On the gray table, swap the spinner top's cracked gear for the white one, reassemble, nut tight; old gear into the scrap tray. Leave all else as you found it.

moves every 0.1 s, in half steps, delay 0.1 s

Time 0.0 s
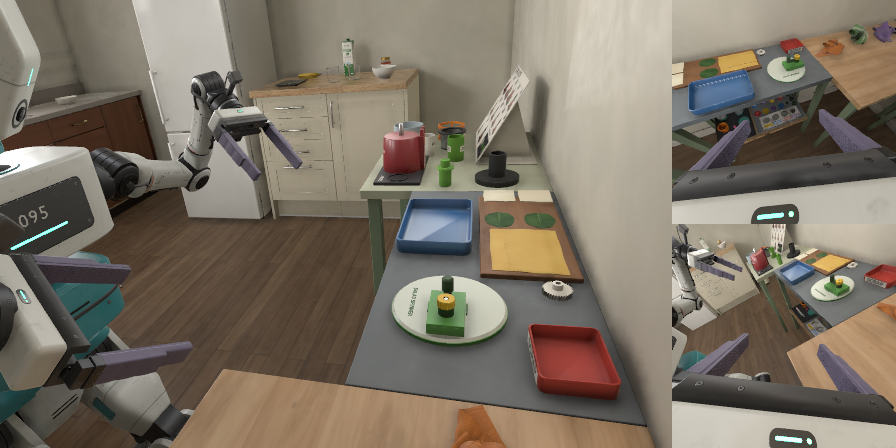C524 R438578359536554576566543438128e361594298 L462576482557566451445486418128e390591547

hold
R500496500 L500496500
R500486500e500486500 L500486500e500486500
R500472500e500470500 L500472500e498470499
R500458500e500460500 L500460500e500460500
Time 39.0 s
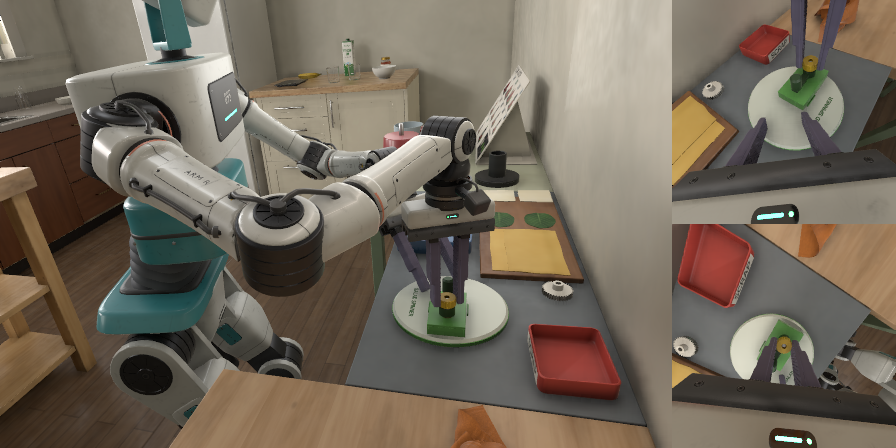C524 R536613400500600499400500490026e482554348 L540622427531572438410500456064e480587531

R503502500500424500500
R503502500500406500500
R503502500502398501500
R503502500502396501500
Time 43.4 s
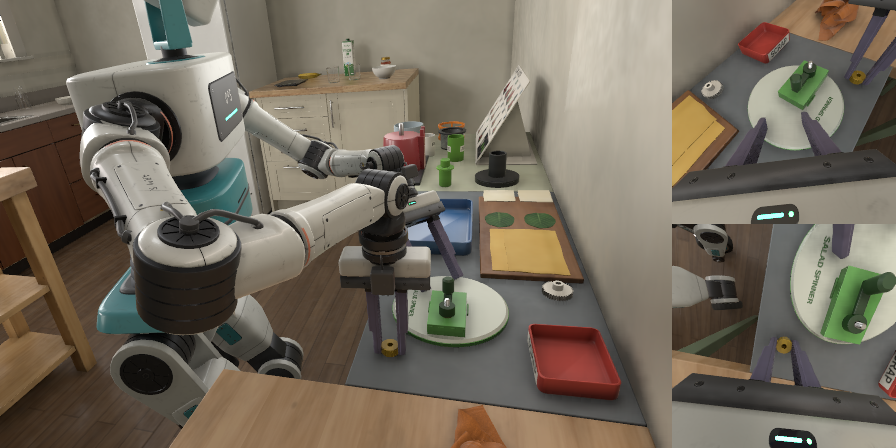C524 R511627390500600500598500480026e464551331 L540622427530573439410500456064e480586531

hold
hold
hold
hold
hold
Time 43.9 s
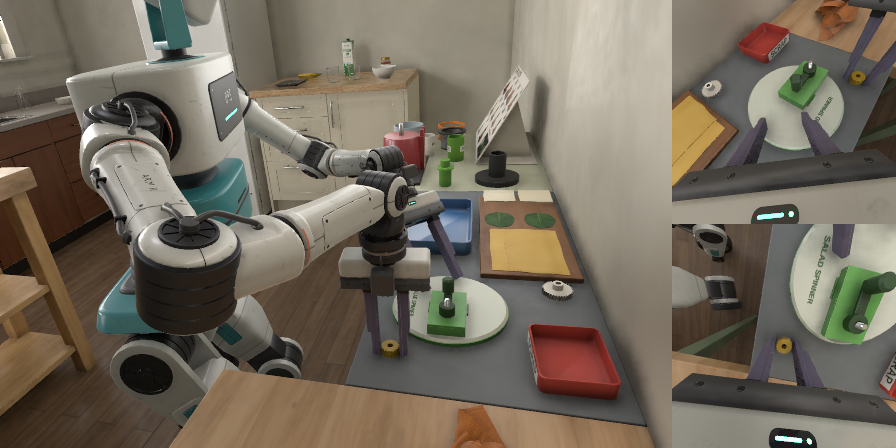C524 R511627390500600500598500480036e464551331 L540622427530573439410500456064e480586531

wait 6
R498498499
hold
R501500498
hold
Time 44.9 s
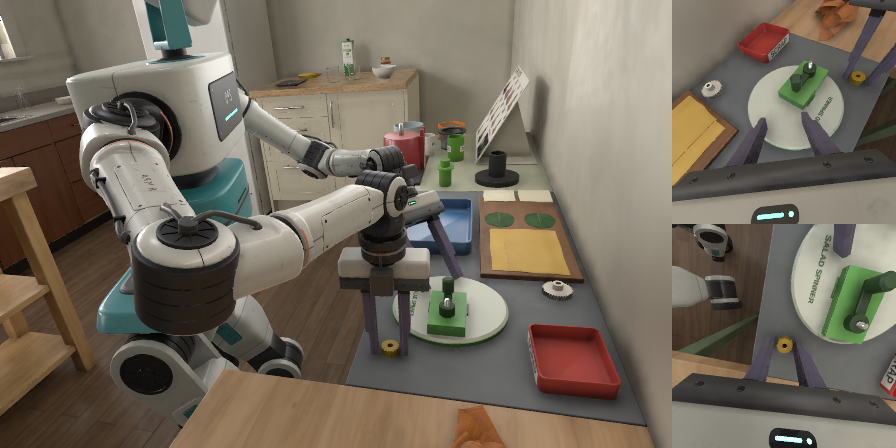C524 R510627389500600500598500480036e464551331 L540622427530573439410500456064e480586531

hold
R500484500
R502462501503500500500
R508436507513502498500
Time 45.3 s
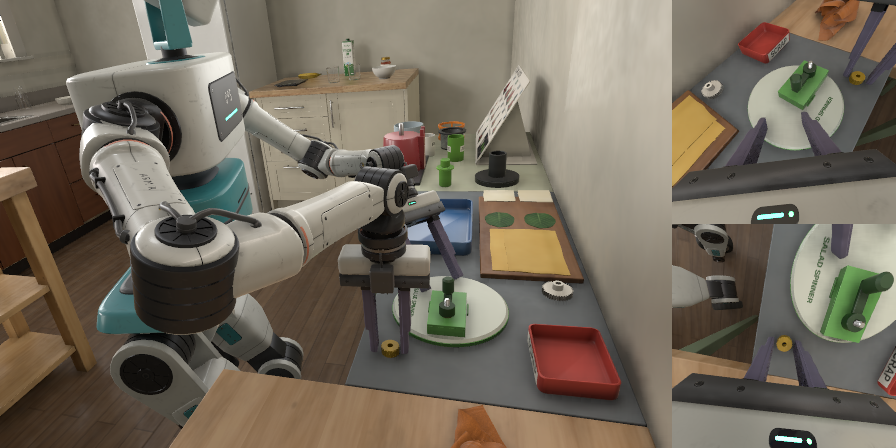C524 R510624389500600500598500480036e464550331 L540622427530573439410500456064e480586531

R516418512522502496500
R532420518529504494500
R551432526534504492500
R574458533534504492500
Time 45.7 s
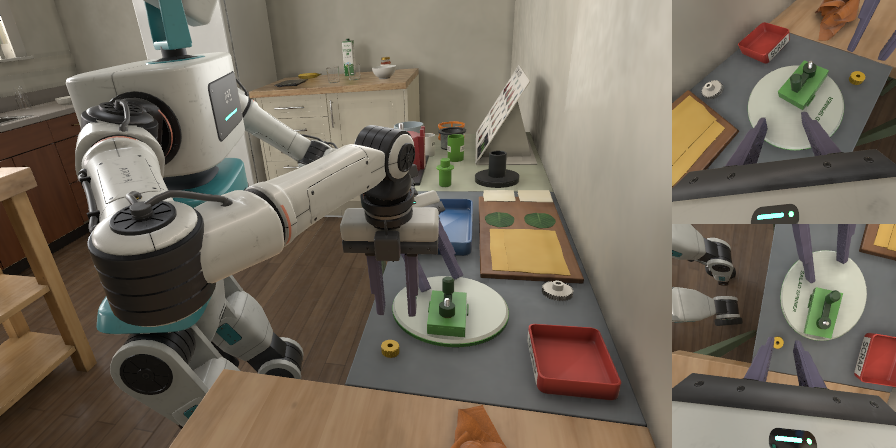C524 R516607393505598518597500478036e460545328 L540622427530573439410500456064e480586531

R589484535531504492500
R582506534529504494500
R566520528528504493500
R536532516518502495500
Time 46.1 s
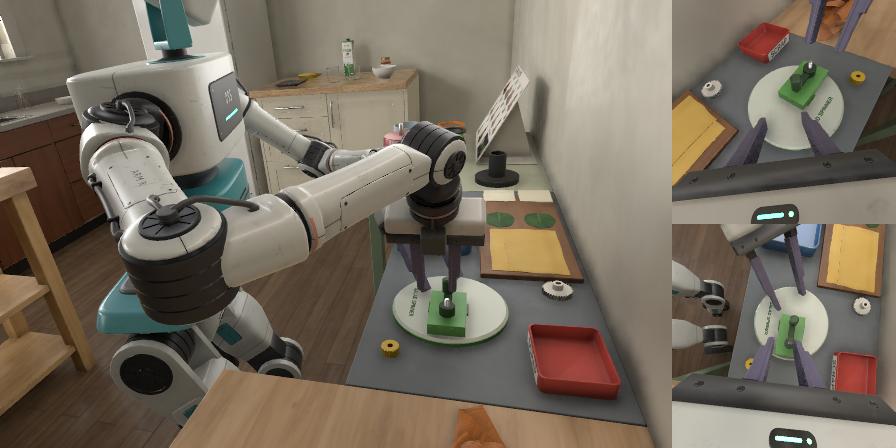C524 R531604399509592538597500475036e464547330 L540622427530573439410500456064e480586531

R512540505
R500542500
R498540499
R498530499
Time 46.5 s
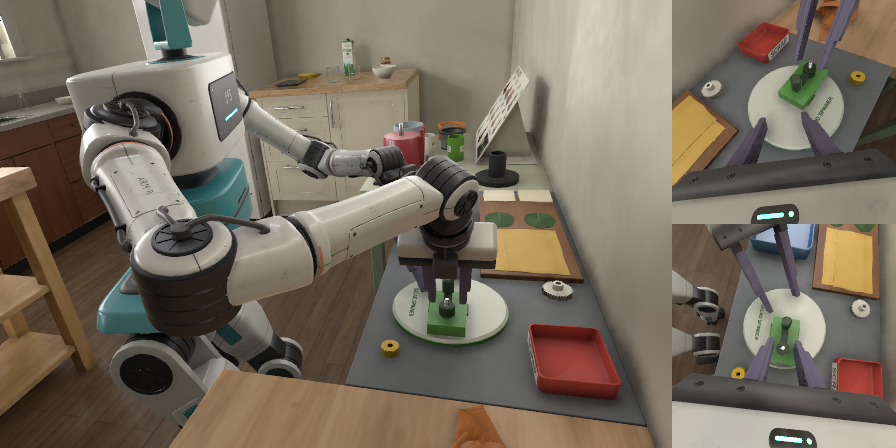C524 R536613401512588545597500475036e464552332 L540622427530573439410500456064e480586531

R500518500
R500510500
hold
hold
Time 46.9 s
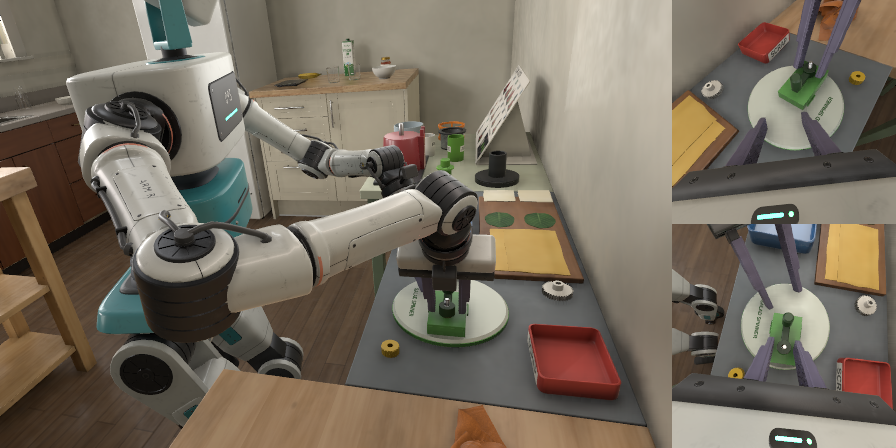C524 R536616401512588545597500475036e464553332 L540622427530573439410500456064e480586531

hold
hold
R500500500500500500463
hold
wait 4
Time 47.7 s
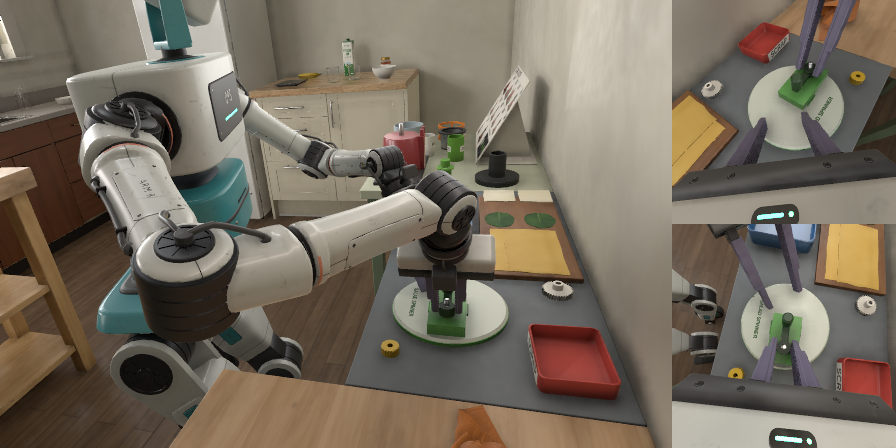C524 R536616401512589545597500475025e464553332 L540622427530573439410500456064e480586531

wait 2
R501494498
R501484498e503484497
R500470500e503482497
R500456500
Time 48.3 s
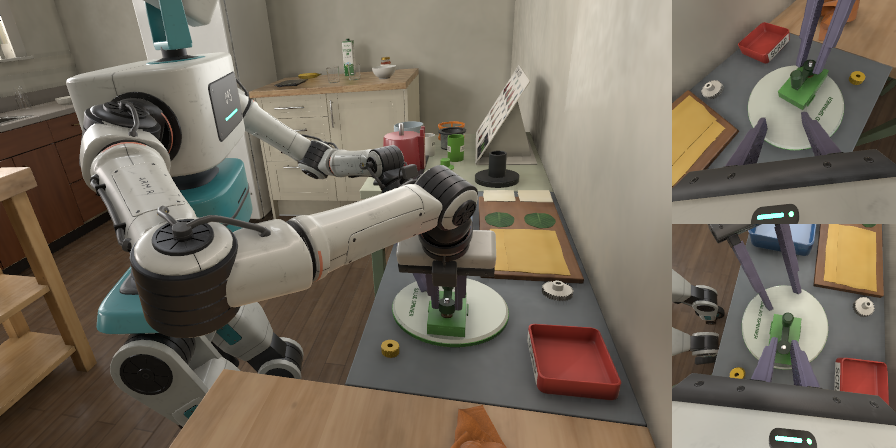C524 R536614401512588545597500475025e464552331 L540622427530573439410500456064e480586531

R503456497499508502500
R504468493499520502500
R505480483499530502500
R505486470500532500500
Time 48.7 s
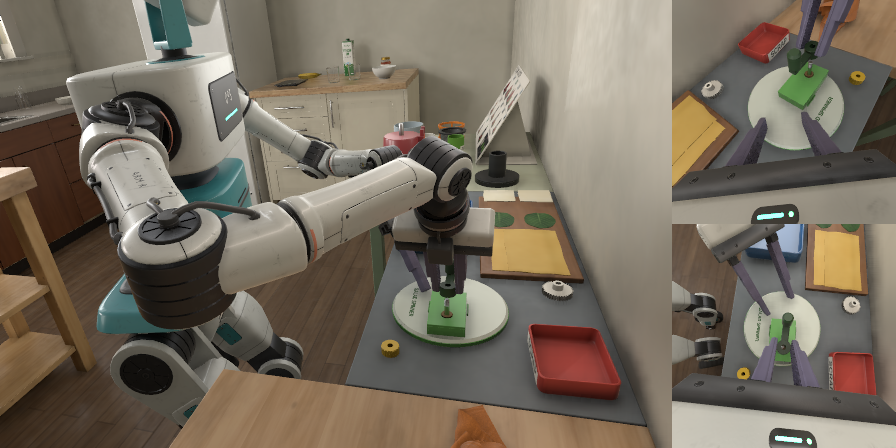C524 R536605400516589543594500465025e463548330 L540622427530573439410500456064e480586531

R506490460500532500500
R505496451499532502500
R505500449499530502500
R506504454499530502500
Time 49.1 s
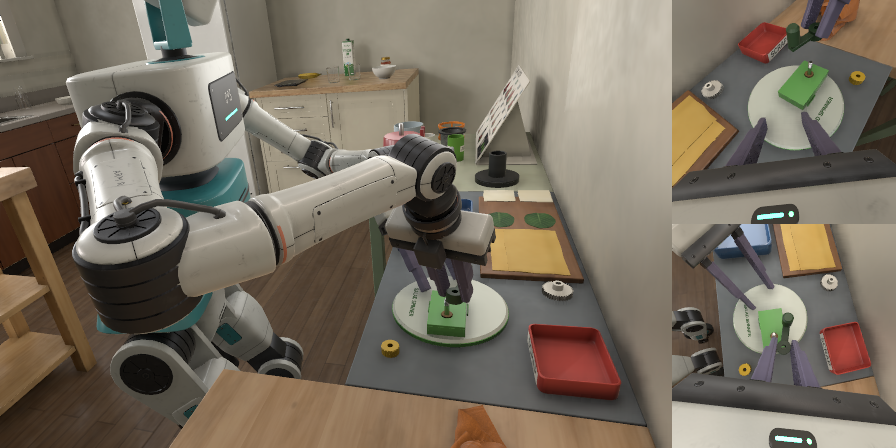C524 R537603391525589537582500442025e457546327 L540622427530573439410500456064e480586531

R505510461499532502500
R505516464499532502500
R504520471497532500500
R504526477497532500500
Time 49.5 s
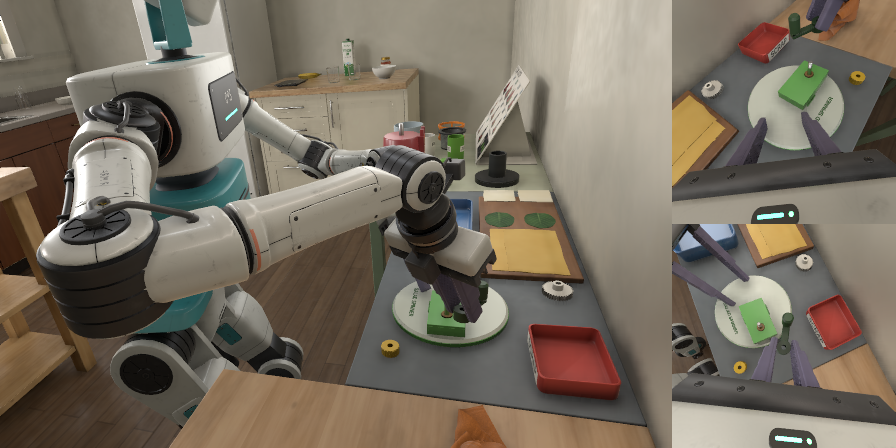C524 R538606382533590529565501424025e452545324 L540622427530573439410500456064e480586531

R505532483499532502500
R503538487499532502500
R501542493499526502500
R500542497
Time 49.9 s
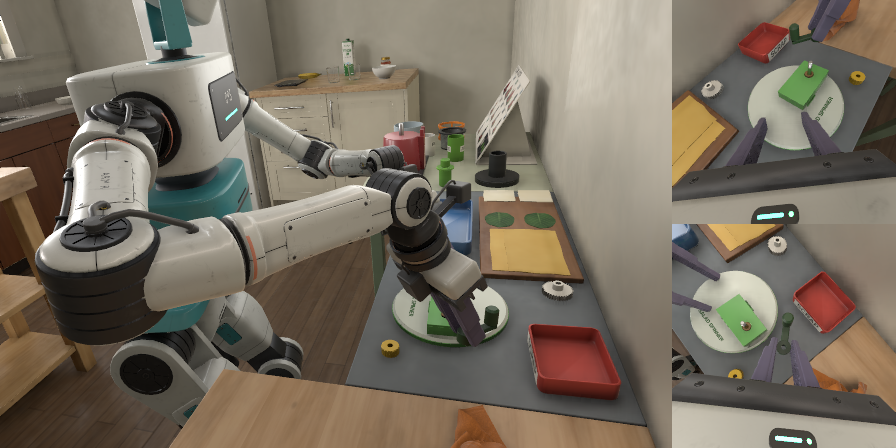C524 R539613379538591519545500411025e451546324 L540622427530573439410500456064e480586531

R498542499
R501542498
R501536498
R500524500
